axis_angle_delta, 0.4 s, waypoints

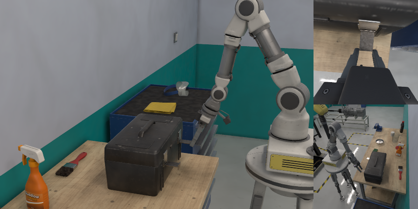R 391 -47 104, 40 1 -92, 2 -100 0, 34. Camera 77 1450 742, 29 -91 -30, -95 -30 0

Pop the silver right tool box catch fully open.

position: 0.1 0.0 0.0; gripper: 4.7
